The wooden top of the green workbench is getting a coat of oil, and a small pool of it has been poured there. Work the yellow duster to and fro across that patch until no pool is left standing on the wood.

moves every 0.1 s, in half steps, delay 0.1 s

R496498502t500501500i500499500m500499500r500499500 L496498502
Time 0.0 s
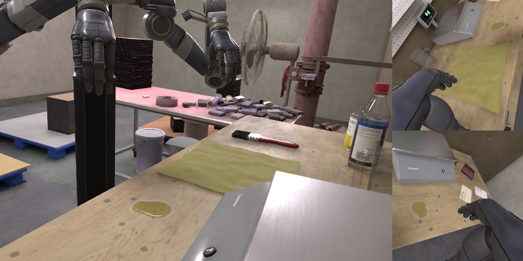C516 R457523406500600500533500406096t515488623i521606624m504606625r487607622l472604602e378509438 L519525495500600500467500594096t515512623i521394624m504394625r487393622l472396602e523532569

R502500504500496500500t500505501i500495501m500495500r500495500l500497502 L500498506
R509502508500490500500t500504501i500494501 L508496512e498494517
R523508516500486500500t500507501i500493501m500495500r500495500l500497502 L518494522e495486536
R537514525500482500500m500495500r500495500l500496502 L527490533e488488540
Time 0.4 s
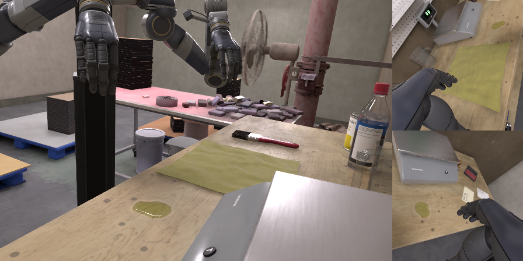C516 R458524407500600500538500407094t515492624i521600625m504602625r488602622l472602604e379509438 L521525496500600500467500594096t515512623i521394624m504394625r487393622l472396602e523532571

R554520536500478500500m500495500 L527490533e487492535
R569526544499478499500t500506501i500497500m500498500r500497500l500497502 L520494526e490492526
R577530549499476499500t500501500i500501500l500499500 L509496514e495492517
R580530552501474499500t500506501i500498500m500498500 Le499496507
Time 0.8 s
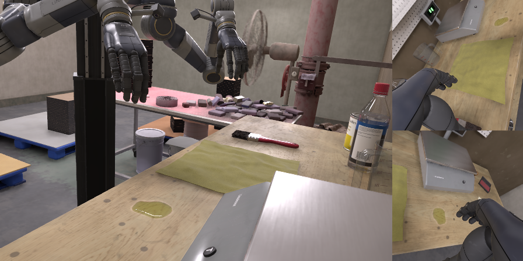C516 R472529415500600500552500415082t515499625i521595626m504597625r488597622l472598606e385511440 L526524502500600500467500594096t515512623i521394624m504394625r487393622l472396602e521530578

R582530553501474499500t500498500i500501500m500499500 L499498501
R582530550499474499500l500502499
R582530550499472499500t500497499
R582530553500472500500
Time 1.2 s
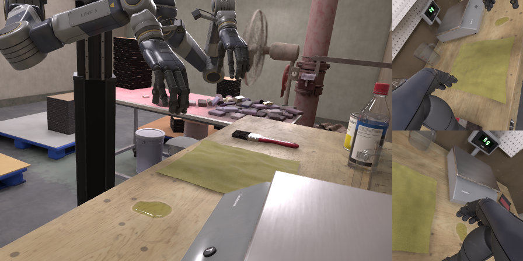C516 R490536426500600500568500427083t515498625i521596626m504596625r488597622l473594607e396512444 L526524503500600500467500594096t515512623i521394624m504394625r487393622l472396602e520529579

R580534552500474500500e555496531
R579538550500476497500e554496533
R574546546500476497500
R569556544500478497500
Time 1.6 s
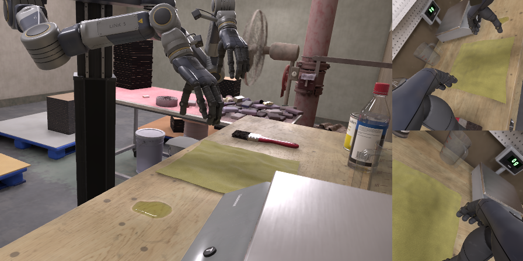C516 R508544437499600500581501442084t515498624i521596626m504596625r488597622l473595607e409511451 L527524503500600500467500594096t515512623i521394624m504394625r487393622l472396602e520529579

R558568537500480497500
R544578529499482499500
R528578520500486500500
R513568509501492499500
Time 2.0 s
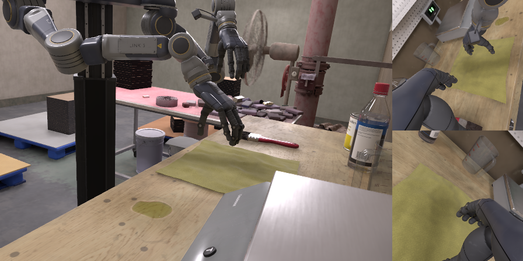C516 R521560444499600500589501454084t515498624i521596626m504596625r488597622l473595607e418514461 L527524503500600500467500594096t515512623i521394624m504394625r487393622l472396602e520529579

R503550503
R499532501499500499500
R496516502 L496498502
R496504502
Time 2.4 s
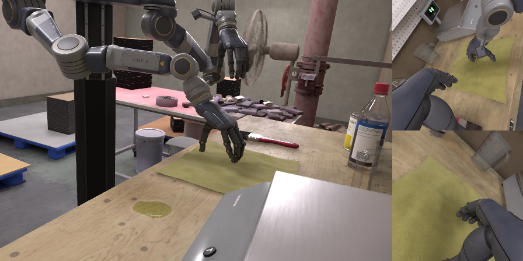C516 R522570445499600500590500457084t515498624i521596626m504596625r488597622l473595607e420518465 L526524502500600500467500594096t515512623i521394624m504394625r487393622l472396602e520529579

hold
hold
hold
hold
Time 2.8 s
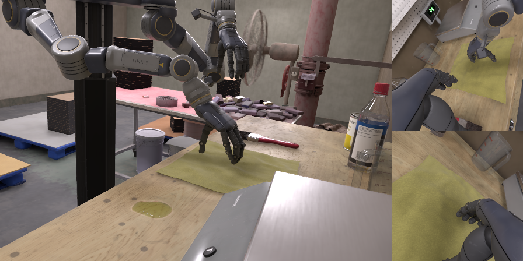C516 R522570445500600500590500456084t515498624i521596626m504596625r488597622l473595607e420518465 L526524503500600500467500594096t515512623i521394624m504394625r487393622l472396602e520529579

R496496502 L496498502
R494496503
hold
L496498502
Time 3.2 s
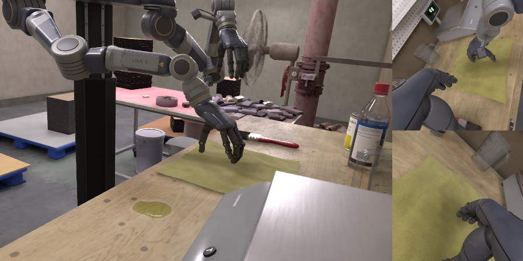C516 R522570445500600500590500456084t515498624i521596626m504596625r488597622l473595607e420518464 L526523503500600500467500594096t515512623i521394624m504394625r487393622l472396602e520529579

hold
hold
R496500502
R496504502
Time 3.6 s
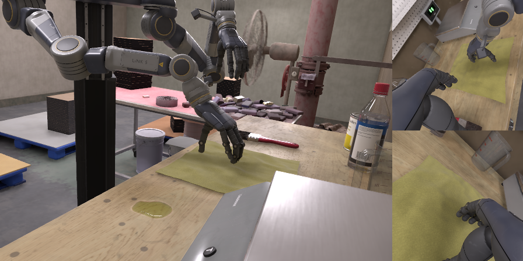C516 R522570445500600500590500456084t515498624i521596626m504596625r488597622l473595607e419518464 L526523503500600500467500594096t515512623i521394624m504394625r487393622l472396602e520529579

R497508500
R499510501
R497510503
R496510502
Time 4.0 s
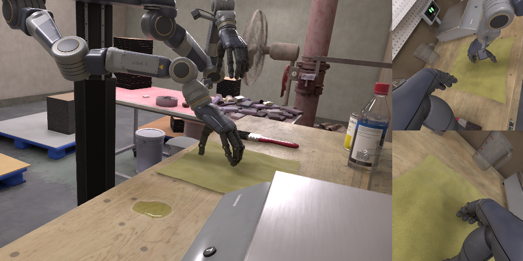C516 R522572445500600500590500456084t515498624i521596626m504596625r488597622l473595607e420519465 L526523503500600500467500594096t515512623i521394624m504394625r487393622l472396602e520529579

R496510502
R497510503
R497510503
R496508502
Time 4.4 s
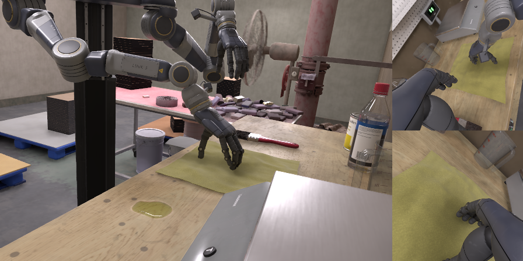C516 R522575445500600500590500456084t515498624i521596626m504596625r488597622l473595607e420520466 L526523503500600500467500594096t515512623i521394624m504394625r487393622l472396602e520529579

R497508500
R497512500
R497498500500500500500
R496498502
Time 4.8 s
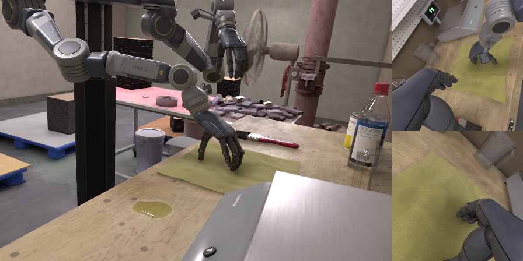C516 R522576445501600499590499457084t515497624i521596626m504596625r488597622l473595607e420520466 L526523503500600500467500594096t515512623i521394624m504394625r487393622l472396602e520529579

hold
hold
hold
hold
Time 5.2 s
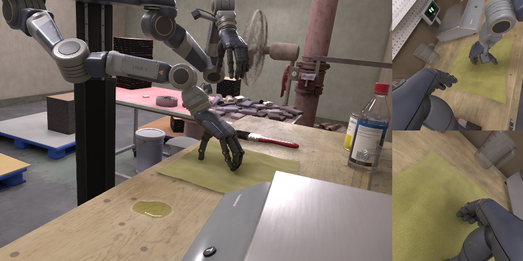C516 R522576445500600500590499457084t515497624i521596626m504596625r488597622l473595607e420520466 L526523503500600500467500594096t515512623i521394624m504394625r487393622l472396602e520529579

R494500500
hold
hold
hold
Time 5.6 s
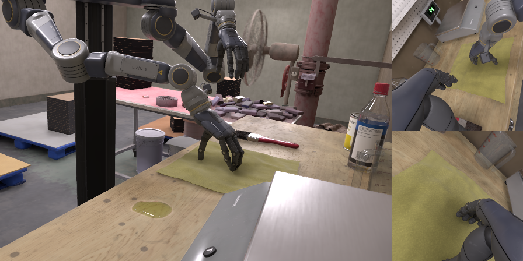C516 R522576445500600500590499457084t515498624i521596626m504597625r488597622l473595607e419521466 L526523503500600500467500594096t515512623i521394624m504394625r487393622l472396602e520529579

Rt500506500i500496499m500495500r500495500l500494502
R496502502i500496500
R496504502i500496500m500495500r500495500l499494501
Rt500506500i500494500m500495500r500495500l499498500
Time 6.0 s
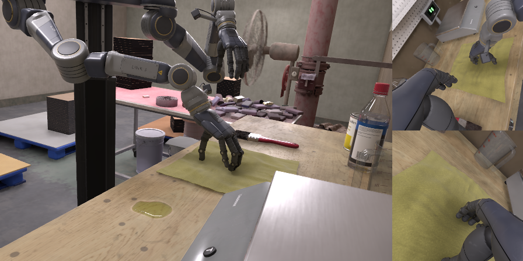C516 R522576445500600500590499457077t515501624i521593625m504594625r488593622l474586610e419521466 L526523503500600500467500594096t515512623i521394624m504394625r487393622l472396602e520529579

Rt500506500i500496500m500494500r500495500l499501499
R499506501i500496500r500495500
Rt500506500i500495500m500495500r500495500l499503498
R496504502t500506501i500495500m500495501r500495500l499503498
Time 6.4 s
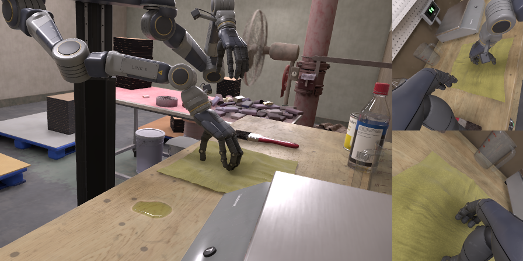C516 R522576445500600500590499457069t515504624i521588625m504590625r488587622l473583611e420520466 L526523503500600500467500594096t515512623i521394624m504394625r487393622l472396602e520529579

Rt500507500i500495500m500495500r500495500l499506498
R496506502i500495500m500495500r500495500l499508498
Ri500495500m500495500r500495500
Rt500506500i500495500m500495500r500495500
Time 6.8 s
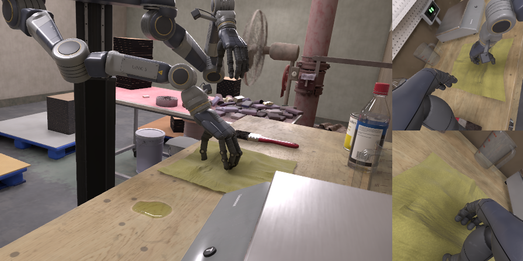C516 R522576445500600500590500457060t515509624i521583625m504585625r488581622l473587610e420520466 L526523503500600500467500594096t515512623i521394624m504394625r487393622l472396602e520529579

Ri500495500m500495500r500495500
Rt501506500i500495500m500495500r500495500
Ri500495500m500495500r500495500
Rt501505500i500495500m500495500r500495500
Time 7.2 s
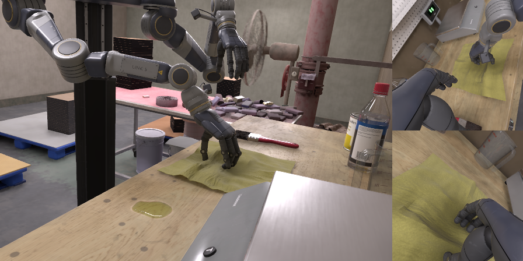C516 R522576445500600500590500457053t515511624i521579625m504580625r488575622l472590609e420520466 L526523503500600500467500594096t515512623i521394624m504394625r487393622l472396602e520529579

Rt500505500i500495500m500496500r500495500
Rt500505500i500495500m500496500r500495500
Ri500495500m500496500r500495500
R494506500t500504500i500495500m500496500r500495500
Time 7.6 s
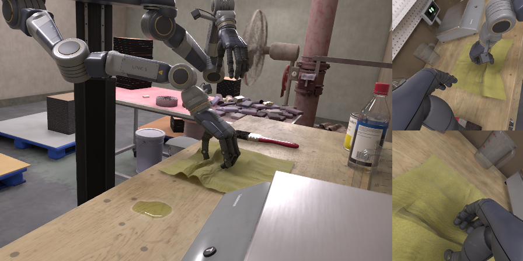C516 R522575445501600500590499457044t515515624i521575625m504574625r488570622l472590609e420520466 L526523503500600500467500594096t515512623i521394624m504394625r487393622l472396602e520529579

Rt500504500i500495500m500496500r500494500
Rt500504500i500495500m500496500r500494500
Rt500504501i500494500m500496501r500494500
Rt500504501m500496501r500494500
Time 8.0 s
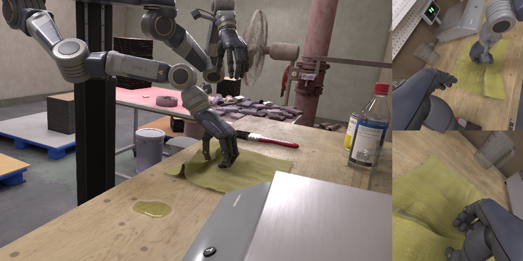C516 R522575445501600500590499457036t515519624i521571626m504569625r488563622l472590609e420521466 L526523503500600500467500594096t515512623i521394624m504394625r487393622l472396602e520529579

Rt500504500i500494500m500495500r500494500
Rt500506500i500494500m500494500r500494500
R497506500i500494500m500494500r500494499
Rt500506500i500493500m500495500r500494499
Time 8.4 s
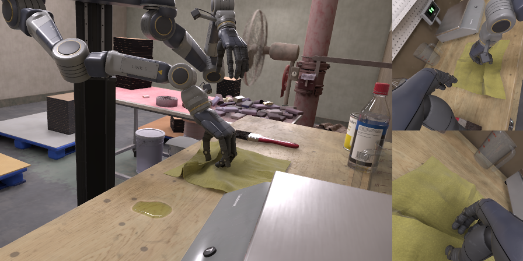C516 R522575445500600500590500457029t515521625i521565626m504564626r488557622l472590609e420520466 L526523503500600500467500594096t515512623i521394624m504394625r487393622l472396602e520529579

Rt500507500i500493500m500494500r500494500
Ri500492499m500494499
Rt500508500i500491499m500494500r500495500
Rt500503499i500490499m500494500
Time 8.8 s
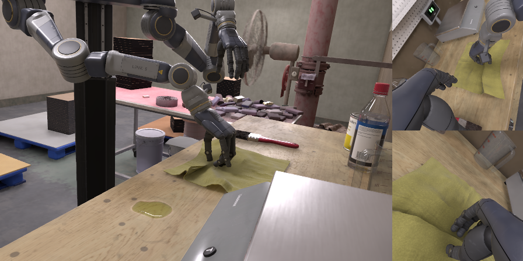C516 R522575445501600500590499457019t515524625i521559626m504557626r488551622l472590609e420520466 L526523503500600500467500594096t515512623i521394624m504394625r487393622l472396602e520529579

Rm500494500
R497506500i500493499m500494499
Rt501504499m500498499
Rt502517496i500492497m500497498
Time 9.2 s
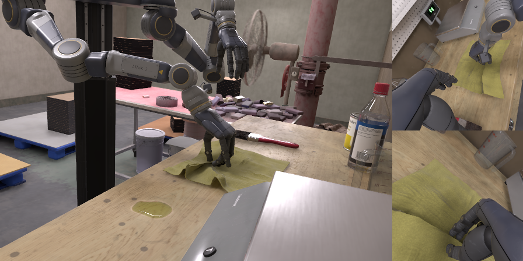C516 R522575445500600500590500457012t514524625i521550626m504551626r488547622l472590609e420520466 L526523503500600500467500594096t515512623i521394624m504394625r487393622l472396602e520529579

Rt503529491i499488494m500494496l500499500
Rt504537486i498483492m500491495
Rl500499500
Rt504532487m501491496l500498501
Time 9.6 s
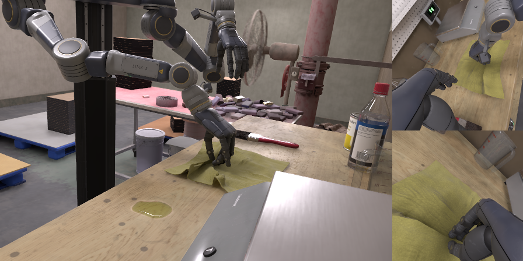C516 R522575445500600500590500457003t514531624i521547625m503551625r488547622l472589609e420520466 L526523503500600500467500594096t515512623i521394624m504394625r487393622l472396602e520529579

Ri498483492l500497501
Rt504532487m502490496l500498501
Ri498482491l501500500
Ri498481491m501490495
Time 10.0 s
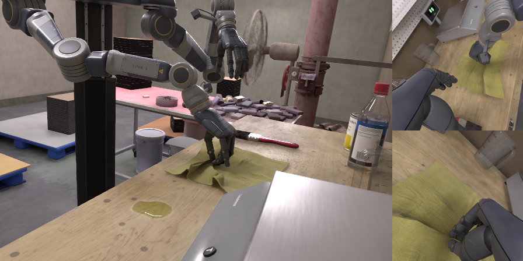C516 R522575446500600500590500457002t514532624i520549625m504550625r488547622l472587610e420520466 L526523503500600500467500594096t515512623i521394624m504394625r487393622l472396602e520529579

Rm500490495l500501499
R497498500
R497496500t505532486m501490495
R494494497m503490496
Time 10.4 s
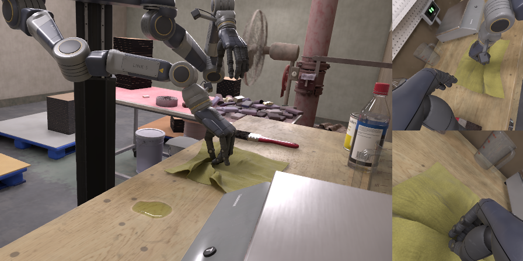C516 R522574446500600500590500457000t514533624i521547625m502548625r488547621l472586610e420520466 L526523503500600500467500594096t515512623i521394624m504394625r487393622l472396602e520529579

R491472498500502497500t505532486
R493444499495504493500
R491418495492506490500
R485402487491508489500
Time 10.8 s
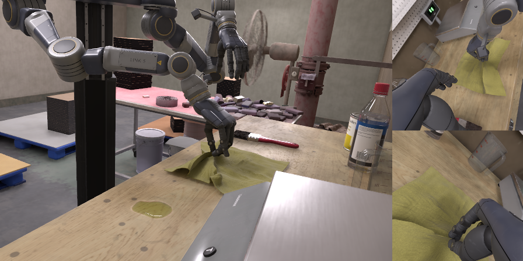C516 R521566445503600498589497455000t515533624i521546624m508548626r488547622l472585610e418520463 L526524502500600500467500594096t515512623i521394624m504394625r487393622l472396602e520529579

R476400473491510486500
R468408458488512484500e461484459
R458426440488512484500
R450446427488512484500
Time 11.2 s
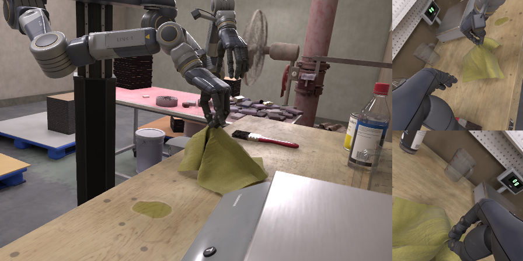C516 R517546437513598489584483449000t515533624i521546624m508549626r488547622l472585610e411517455 L526523503500600500467500594096t515512623i521394624m504394625r487393622l472396602e520529579

R444468419488514484500
R441486416486514482500
R442502415486512482500
R444518416489512482500e436536490
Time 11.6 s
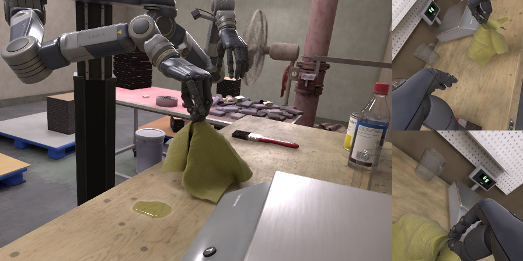C516 R505540418524594478575467443000t515533624i521546624m508549626r488547622l472585610e398520448 L526523503500600500467500594096t515512623i521394624m504394625r487393622l472396602e520529579

R447540422488512484500e442540498
R452560431488512484500
R462578447489510485500
R473592462490510488500
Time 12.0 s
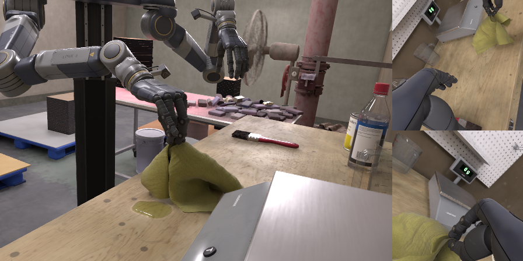C516 R495550401533589468565454440000t515533624i521546624m508549626r488547622l472585610e386530448 L526523503500600500467500594096t515512623i521394624m504394625r487393622l472396602e520529579

R482594478492508490500
R490586493
R494564497497502497500
R496542502
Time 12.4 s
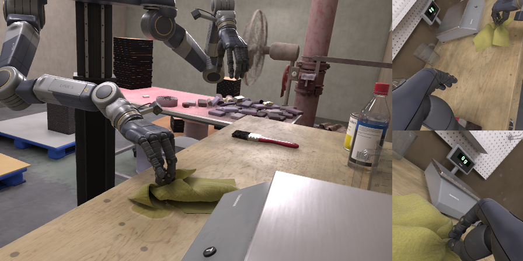C516 R493569397537585463560448439000t515533624i521546624m508549626r488547622l472585610e383541456 L526523503500600500467500594096t515512623i521394624m504394625r487393622l472396602e520529579

R496524502
hold
hold
hold
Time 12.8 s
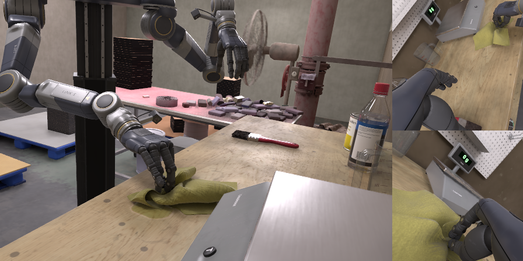C516 R493572397538584462559446440000t514533624i521546624m508549626r488547622l472586610e383543458 L526523503500600500467500594096t515512623i521394624m504394625r487393622l472396602e520529579

hold
hold
hold
R490506488
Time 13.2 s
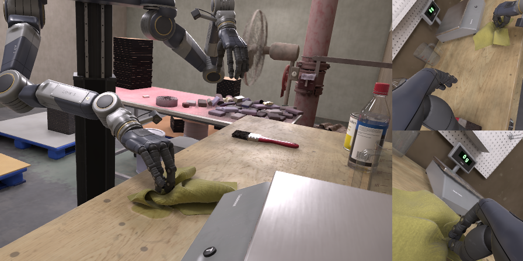C516 R493572397537584462559446440000t514533624i521546624m508549626r488547621l472586610e383543459 L526523503500600500467500594096t515512623i521394624m504394625r487393622l472396602e520529579

R477508471
R461508451
R447508433
R440508421
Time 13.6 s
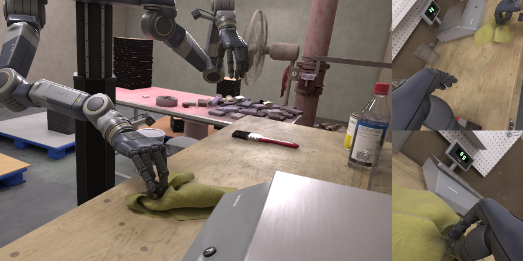C516 R488573390538584462560446440000t515533624i521546624m509550627r488547622l472586610e381542457 L526523503500600500467500594096t515512623i521394624m504394625r487393622l472396602e520529579

R437508418
R443508426
R455508443
R476508473
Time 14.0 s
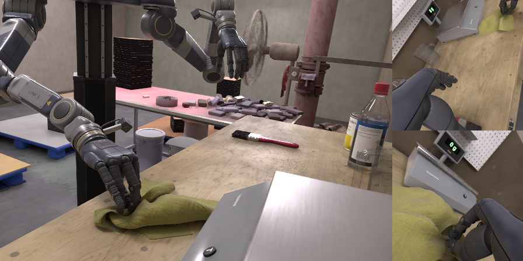C516 R478573375538584462559446440000t515533624i521546624m509550627r488547622l472586610e376536450 L526523503500600500467500594096t515512623i521394624m504394625r487393622l472396602e520529579

R500510508
R523510543
R541508567
R550506578
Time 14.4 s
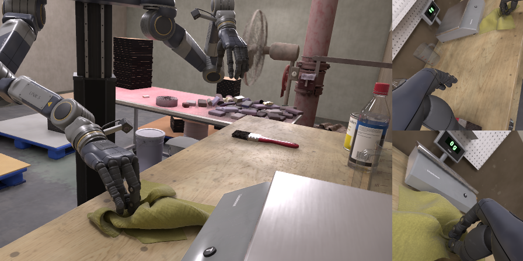C516 R479573378537584461559446440000t514533624i521546624m508549627r488547622l472586610e376537451 L526523502500600500467500594096t515512623i521394624m504394625r487393622l472396602e520529579

R552506583
R546508574
R535508556
R518508522
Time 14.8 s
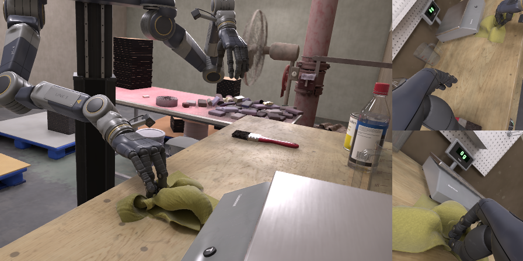C516 R490573394537584461559446440000t514533624i521546624m508550627r488548622l472587610e382545459 L526523503500600500467500594096t515512623i521394624m504394625r487393622l472396602e520529579

R499510486
R485510451
R474510419
R469510404
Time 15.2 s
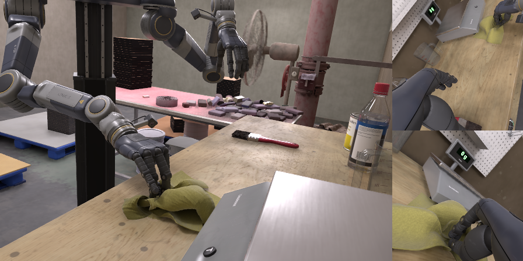C516 R490574390538584462560446440000t514533624i521547624m509550627r488547621l472587610e384543459 L526523503500600500467500594096t515512623i521394624m504394625r487393622l472396602e520529579

R467510402
R468510414
R471510431501502501500
R487508464
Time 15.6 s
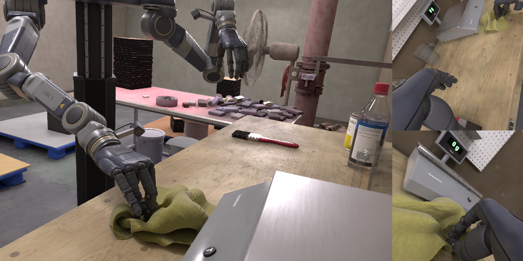C516 R486574372538584462559446440000t514533624i521547624m509550627r488547621l472587610e386532450 L526523503500600500467500594096t515512623i521394624m504394625r487393622l472396602e521529579

R507508501
R530508538
R550508564
R557508577
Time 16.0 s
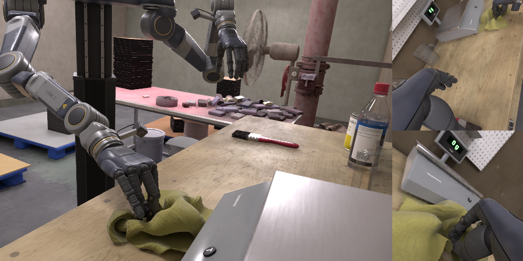C516 R489574373537585462559447440000t514534624i521547624m508550627r488547621l472587610e389531450 L526523502500600500467500594096t515512623i521394624m504394625r487393622l472396602e520529579

R560508579
R553508570
R541508553
R518508525
